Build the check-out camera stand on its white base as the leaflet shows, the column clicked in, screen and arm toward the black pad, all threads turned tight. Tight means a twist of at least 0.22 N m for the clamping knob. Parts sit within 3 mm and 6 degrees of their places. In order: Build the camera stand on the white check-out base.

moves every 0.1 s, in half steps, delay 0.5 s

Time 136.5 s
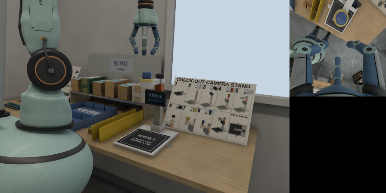C513 R499503451499600500586501449054t500465646i530517646m470517647e424423411

done
